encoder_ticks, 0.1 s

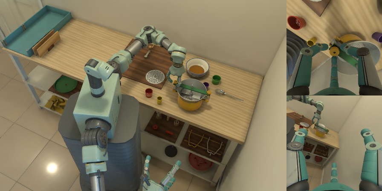R joints 23 61 30 108 -76 98 -148, 380 -344 397, 37 92 -10, 93 -37 -4, 142, tips 0 -82 147, 71 41 147, -71 41 147. L joints 95 67 -85 118 -125 120 64, 408 341 156, 0 0 -100, 60 80 0, 37, tips 0 27 147, 23 -13 147, -23 -13 146. Torso joints 352. Base. Camera 358 -790 1421, -9 62 -78, 99 12 -2
2306,2742,2391,3273,1180,3163,366,142,0,-82,147,71,41,147,-71,41,147,3128,2806,1083,3393,627,3418,2780,37,0,27,147,23,-13,147,-23,-13,146,352,0,0,2048

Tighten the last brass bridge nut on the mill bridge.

2306,2742,2391,3273,1180,3163,366,142,0,-82,147,71,41,147,-71,41,147,3080,2803,1145,3392,595,3457,3175,37,0,27,147,23,-13,147,-22,-14,146,352,0,0,2048
